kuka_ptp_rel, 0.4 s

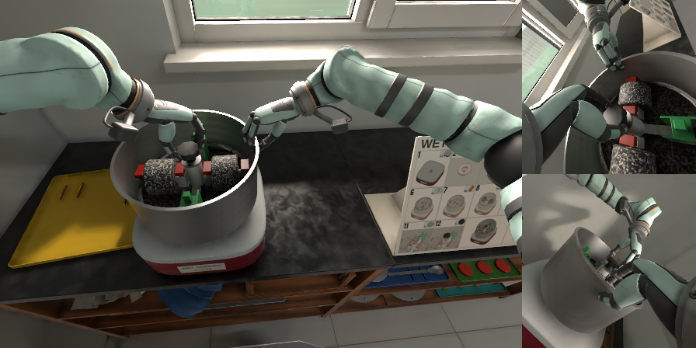R joints 82 53 -60 90 150 -65 -39, 504 -29 253, -4 37 -93, -10 92 37, 0, tips 14 32 104, 18 44 104, 5 44 105. L joints 102 70 -80 114 110 -60 37, 490 104 266, -3 0 -100, -66 75 2, 35, tips 19 -16 104, 16 -65 105, 2 -62 105. Torso joints 224. Base. Camera 157 -7 564, 66 -7 -75, -8 -100 1

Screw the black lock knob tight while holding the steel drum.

R: GRIP(0.2)
R: SET_thumb({thumb_x 1.6, thumb_y 0.8, thumb_z 0.0})
R: SET_index({index_x -0.8, index_y 0.9, index_z 0.6})
L: PTP_REL {A1 -0.58, A2 -0.05, A3 0.66, A4 -0.72, A5 1.91, A6 0.12, A7 -4.08}
L: GRIP(20.3)
L: SET_thumb({thumb_x -2.3, thumb_y -0.5, thumb_z 0.8})
